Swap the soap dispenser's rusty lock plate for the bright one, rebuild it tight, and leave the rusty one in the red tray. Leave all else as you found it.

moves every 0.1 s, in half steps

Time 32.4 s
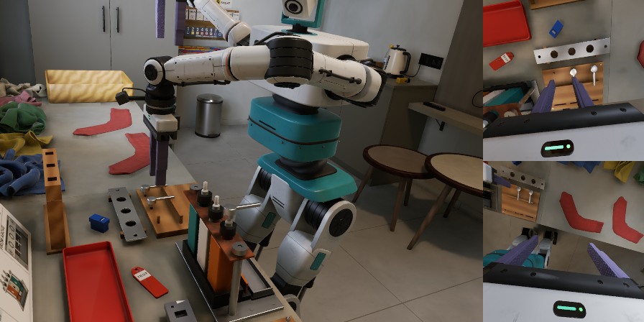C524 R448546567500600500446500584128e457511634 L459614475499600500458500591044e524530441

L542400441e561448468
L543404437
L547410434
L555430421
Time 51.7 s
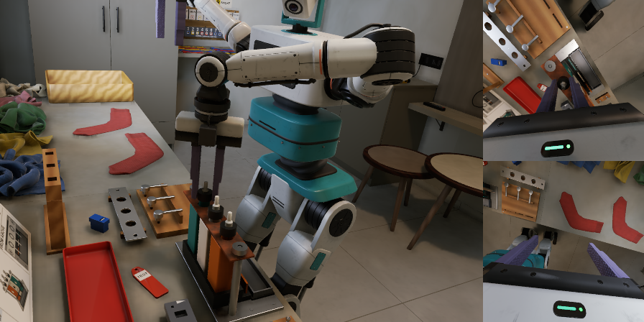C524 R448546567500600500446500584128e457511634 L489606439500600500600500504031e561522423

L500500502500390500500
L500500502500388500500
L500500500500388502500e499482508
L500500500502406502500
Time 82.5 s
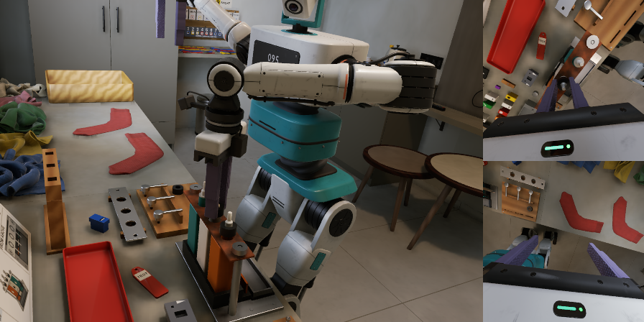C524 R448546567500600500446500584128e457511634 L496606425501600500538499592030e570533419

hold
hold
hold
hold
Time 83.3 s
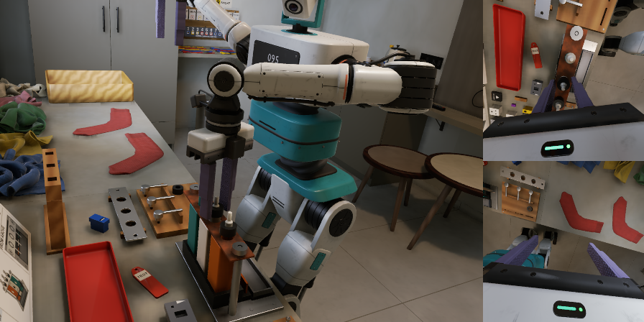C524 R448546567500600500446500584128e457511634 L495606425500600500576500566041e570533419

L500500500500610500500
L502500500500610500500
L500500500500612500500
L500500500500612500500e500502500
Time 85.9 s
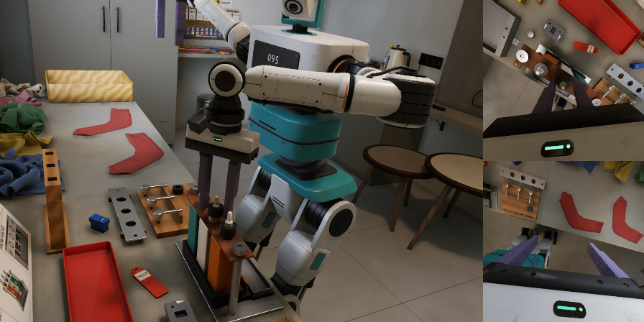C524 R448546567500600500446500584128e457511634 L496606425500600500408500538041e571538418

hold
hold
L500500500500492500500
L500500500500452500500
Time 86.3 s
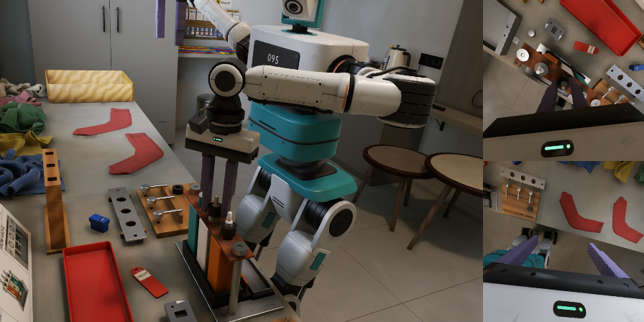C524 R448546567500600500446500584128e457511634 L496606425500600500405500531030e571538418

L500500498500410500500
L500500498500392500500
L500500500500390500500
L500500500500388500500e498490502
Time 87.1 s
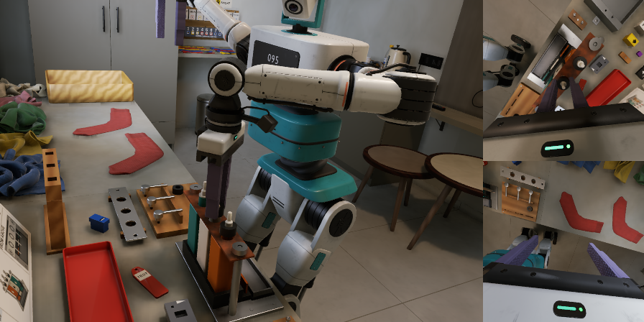C524 R448546567500600500446500584128e457511634 L496605425500600500479500402030e570537418

L500500502502390500500
L500500502502390500500
L500500502502388500500
L500500502502388502500
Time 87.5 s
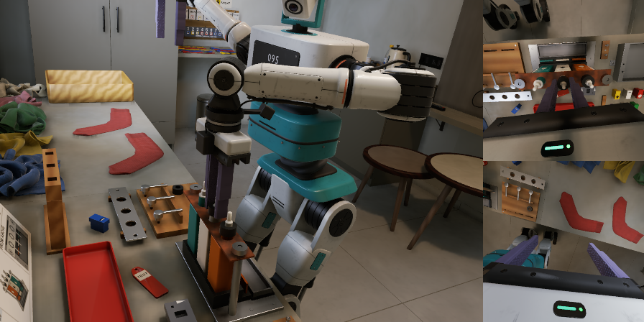C524 R448546567500600500446500584128e457511634 L496605425501600500560499420030e570536418

L500500502502388502500e504494501
L498500502502388502500
L498500502502388502500
L498500500502388502500
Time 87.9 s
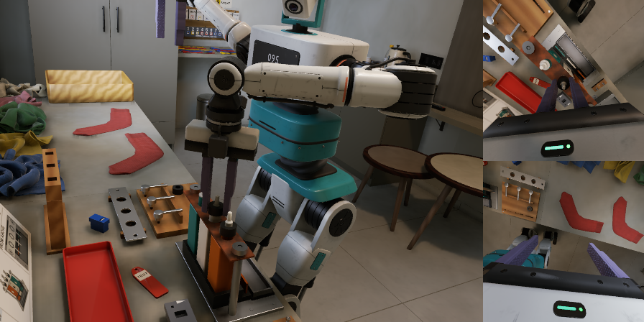C524 R448546567500600500446500584128e457511634 L496605425501600500600499493030e570535418

L498500500502390502500e502490502
L498500500500390502500
L498500500500388502500
L498500500500388502500
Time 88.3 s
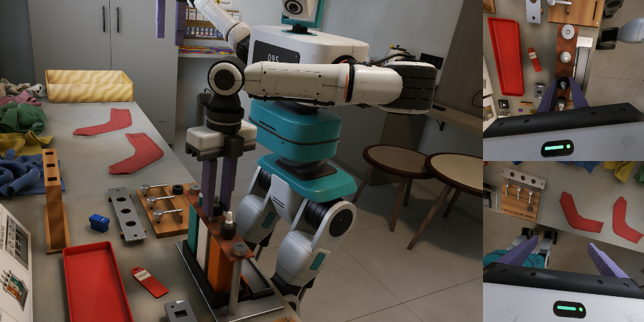C524 R448546567500600500446500584128e457511634 L496605425501600500578499562030e570533419

L498500500500396502500
L498500500500436502500
L498500500500478502500
hold
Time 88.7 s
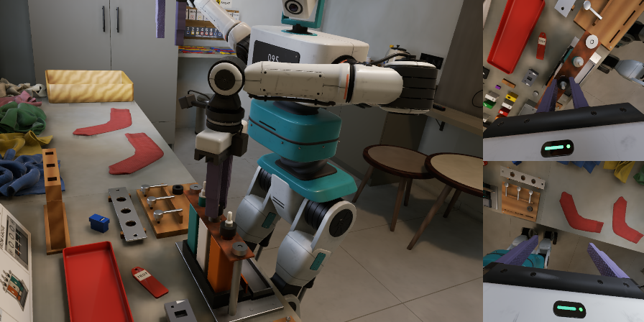C524 R448546567500600500446500584128e457511634 L496605425500600501538499592030e570533419

hold
L498500500498500500511
hold
L498500500500500502500
hold
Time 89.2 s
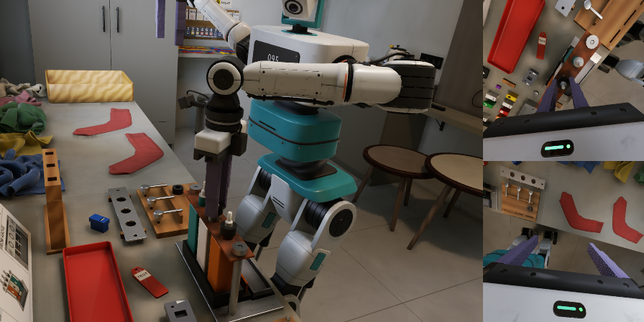C524 R448546567500600500446500584128e457511634 L495605425501600500538500592036e570533419

hold
hold
L502500498500508500500e504494501
L502500498500548500500e502496500
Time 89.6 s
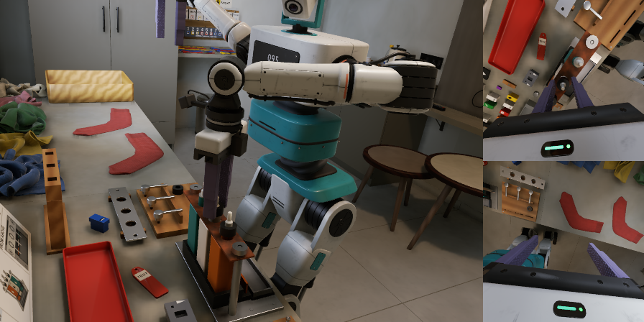C524 R448546567500600500446500584128e457511634 L496605425500600500541500591041e570532419

L500500500500590500500
L500502500498608500500
L500502500498610500500
L500500500500612500500
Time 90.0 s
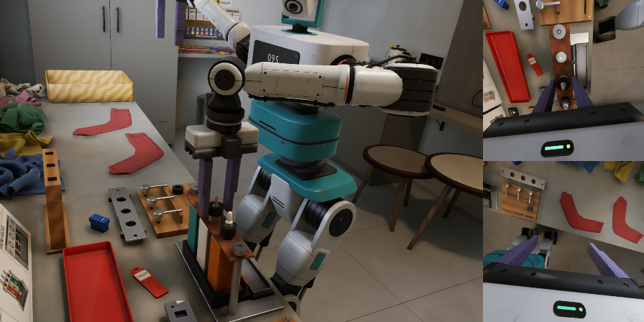C524 R448546567500600500446500584128e457511634 L496605425500600500592500538041e570534418

L500498500500612500500e500500500
L500500500500612500500
L500500500500612500500
L500500500498610500500
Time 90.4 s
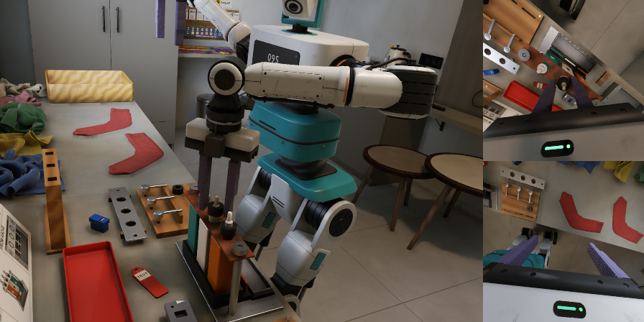C524 R448546567500600500446500584128e457511634 L496605425500600500594500465041e570535418

L500500500498610500500
L500500500500612500500e500500500
L500500500500612500500
L500500500500612500500
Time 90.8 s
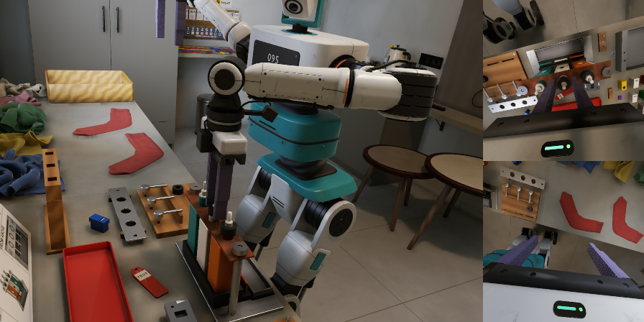C524 R448546567500600500446500584128e457511634 L495605425500600500525500403041e570536418

L500502500500612500500
L500500500500610500500
L500500500500610500500e502498500
L500500500500612500500
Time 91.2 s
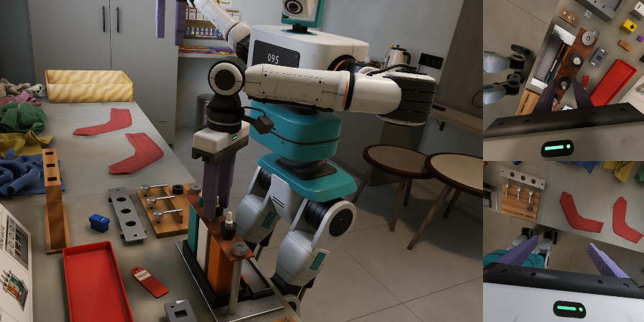C524 R448546567500600500446500584128e457511634 L496605425500600500443500418041e571537418

L500498500498612500500
L500500500498612500500
L500500500500612500500
L500500498500610498500e500500500
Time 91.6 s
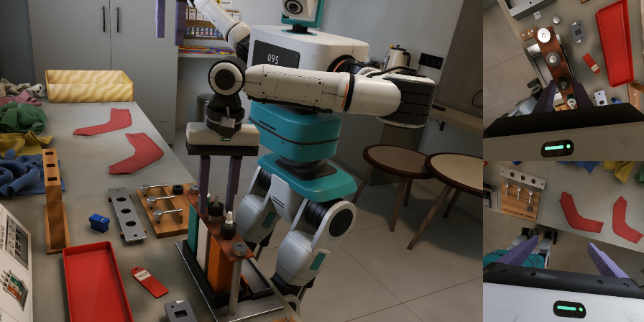C524 R448546567500600500446500584128e457511634 L496605425500600500401500490041e571538418

L500500498500602500500
L500500502500564500500
L500500500498522500500
L500500500
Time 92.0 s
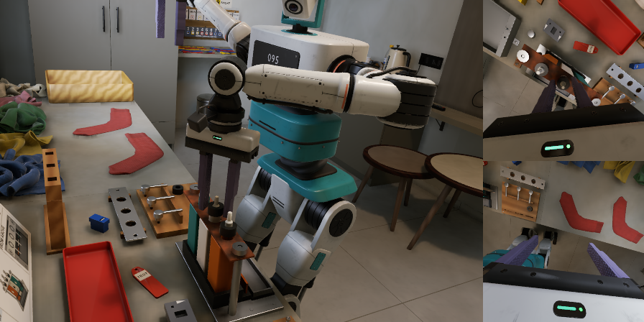C524 R448546567500600500446500584128e457511634 L496605425500600500408500538041e570538418

L500500500500500500500
hold
hold
L500502500500500500460
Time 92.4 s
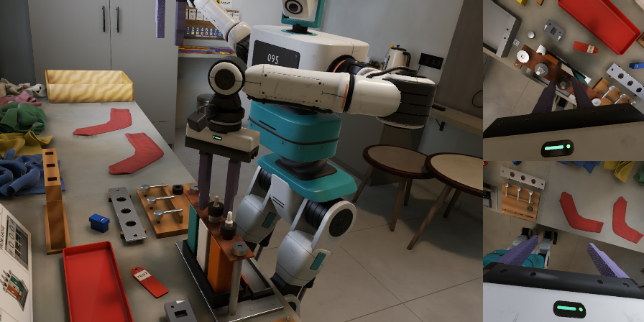C524 R448546567500600500446500584128e457511634 L496605425500600500408500539041e570538418

hold
hold
hold
hold
hold
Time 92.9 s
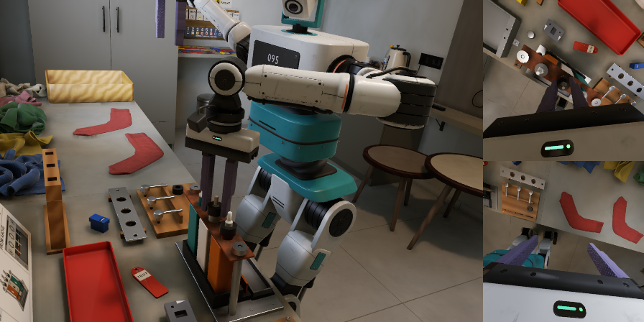C524 R448546567500600500446500584128e457511634 L496605425500600500408500539030e571539418

L500498500500492500500
L500498500500452500500
L500498500500410500500
L500500500500392500500e498490502
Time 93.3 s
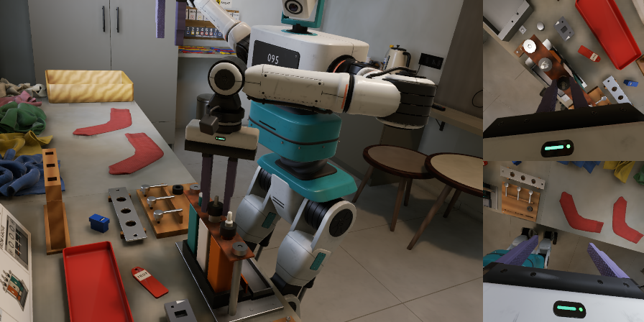C524 R448546567500600500446500584128e457511634 L496605425500600500400500504030e570539418

L500500500502388500500
L500498500502388500500
L500498500500390500500
L500498502500390500500
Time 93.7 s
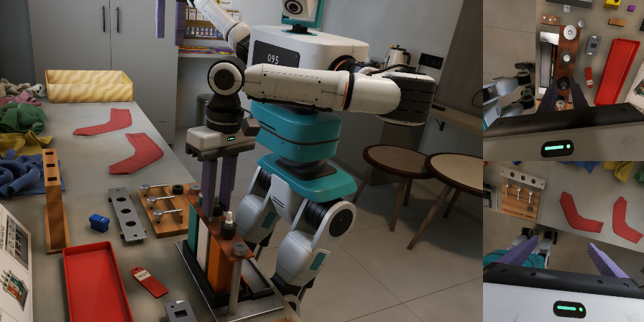C524 R448546567500600500446500584128e457511634 L496605425501600500431500427030e570537418

L500500502500388502500e504494501
L500500502502388502500
L500498500502388502500
L498498500502388502500e498490502
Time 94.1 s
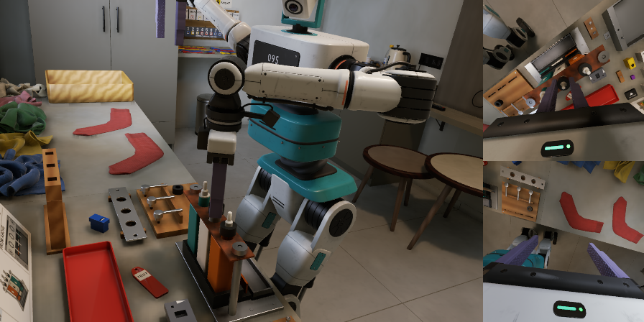C524 R448546567500600500446500584128e457511634 L496605425501600500510500401030e570536418

L498498500502388502500
L498500502500388502500
L498500502500388502500
L498498500500388502500
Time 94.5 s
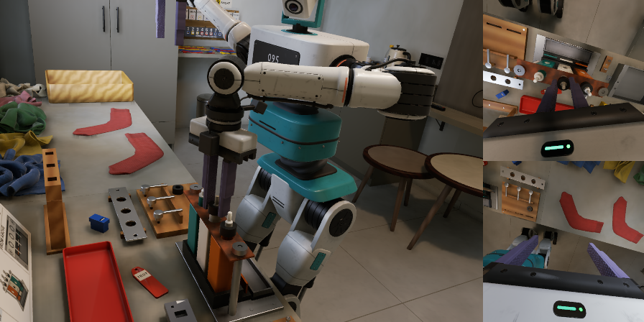C524 R448546567500600500446500584128e457511634 L496605425501600500582499443030e570535418

L498498500502388502500e502488502
L498500500500390502500
L498498500500390502500
L500498500500388502500
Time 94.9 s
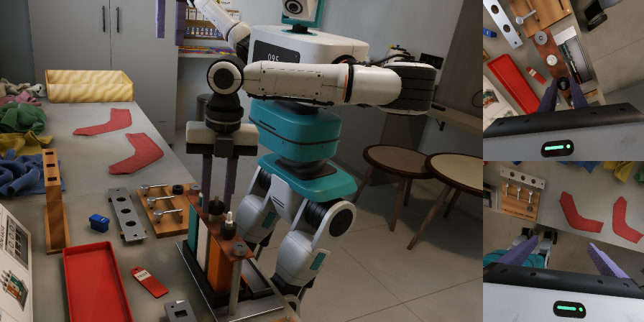C524 R448546567500600500446500584128e457511634 L496605425501600500599499513030e570533418

L500496498500388502500
L502496500500388500500e500490502
L500496500500396500500
L500496500500436500500
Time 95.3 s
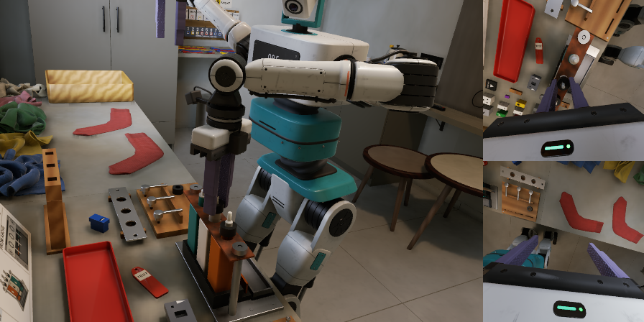C524 R448546567500600500446500584128e457511634 L495604425500600500547501588030e570532419

hold
hold
hold
L500480500500516500500
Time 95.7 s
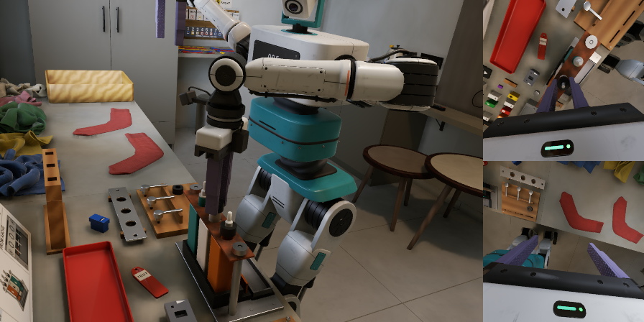C524 R448546567500600500446500584128e457511634 L496603425500600500539500592030e571532419

L500458500500536500500
L500448502500566498500
L499450506500594498500
L494460515500604500500e493484505
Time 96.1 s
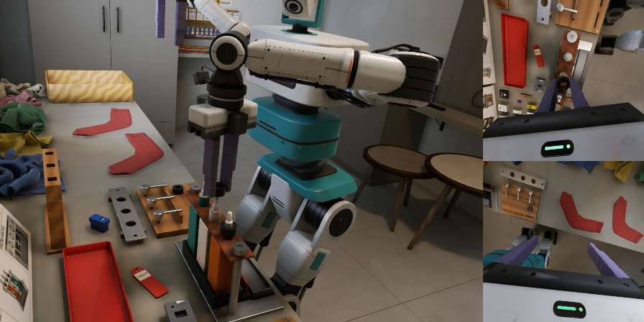C524 R448546567500600500446500584128e457511634 L496595426500600500571500571030e570530419

L490470529500606500500
L483480548498608500500
L479492564500606500500
L476500571500606500500
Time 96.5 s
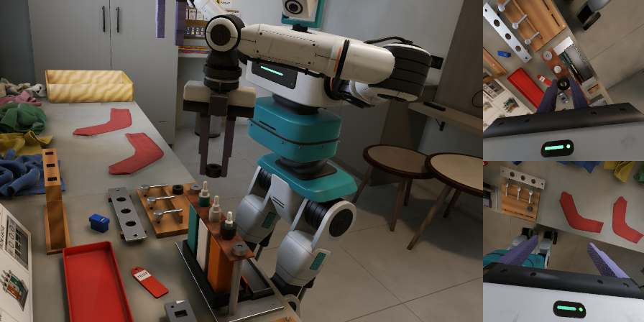C524 R448546567500600500446500584128e457511634 L492589436500600500599500487030e565528421

L476502573500606500500
L476500575500606500500e458494511
L476500575502608500500e454494514
L476506573502608500500e454502514
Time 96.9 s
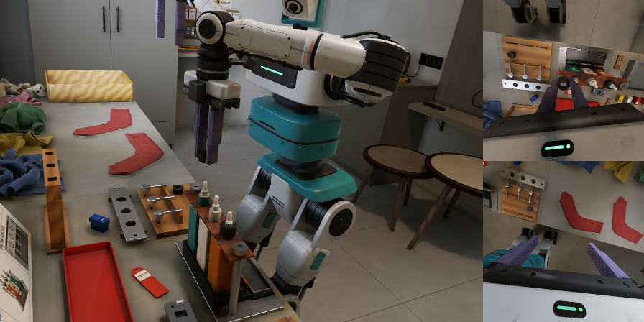C524 R448546567500600500446500584128e457511634 L487589453500600500557499418030e556527423

L477514568500606500500e454508514
L478522562500606500500e456514512
L480532560502606500500e456520512
L483544554502606500500e460526511
